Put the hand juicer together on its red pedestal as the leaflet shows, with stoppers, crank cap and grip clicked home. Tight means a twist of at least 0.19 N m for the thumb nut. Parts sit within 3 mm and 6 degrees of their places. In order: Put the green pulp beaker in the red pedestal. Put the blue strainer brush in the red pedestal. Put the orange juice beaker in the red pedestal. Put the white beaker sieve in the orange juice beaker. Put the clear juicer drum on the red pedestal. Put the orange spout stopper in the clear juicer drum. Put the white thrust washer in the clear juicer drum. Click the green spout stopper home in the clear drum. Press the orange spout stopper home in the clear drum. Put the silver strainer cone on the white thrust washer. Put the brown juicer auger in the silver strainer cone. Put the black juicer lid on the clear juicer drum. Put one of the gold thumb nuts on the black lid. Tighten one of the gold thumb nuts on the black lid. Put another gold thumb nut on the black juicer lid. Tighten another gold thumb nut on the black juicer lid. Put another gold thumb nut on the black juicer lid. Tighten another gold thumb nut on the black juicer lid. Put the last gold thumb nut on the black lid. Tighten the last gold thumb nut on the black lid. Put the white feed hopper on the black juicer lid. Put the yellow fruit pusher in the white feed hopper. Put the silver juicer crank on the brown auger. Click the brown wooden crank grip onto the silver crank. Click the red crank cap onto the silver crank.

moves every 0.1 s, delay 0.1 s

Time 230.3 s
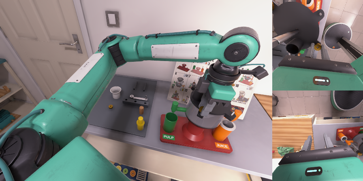C540 R650554268500600499401500512042e646533182 L556579316501600499477499403024e479547364 E536540

L499499500500496500500
L499499500500491499500
L499499500500473499500e497493500
L498499500500454500500
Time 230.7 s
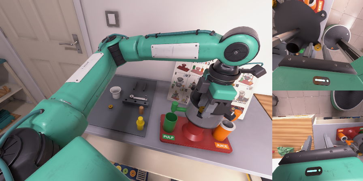C540 R650555268500600499401500512042e646533181 L556579316501600499489499401035e478547364 E536540

L498499499500446500500
L499499499500446500500e498491499
L499499500500446500500
L498499500500445500500e497488498
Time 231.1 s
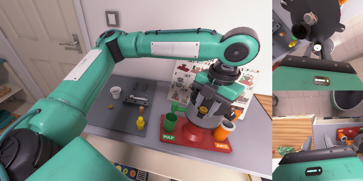C540 R650555268500600499401500512042e646533181 L556579316501600499572499431035e477541364 E536540

L498499500500446500500
L498499499500446500500
L499499500501446500500e498488498
L499499500500446500500
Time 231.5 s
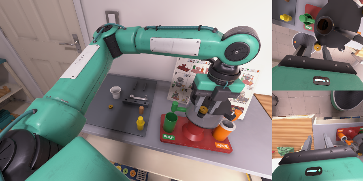C540 R650554268500600499401500512042e646533181 L556579316501600499600499497035e476538363 E536540

L498499499500445500500e498487497
L498499500500445500500
L498499500500446500500e497487497
L499499500500446500500
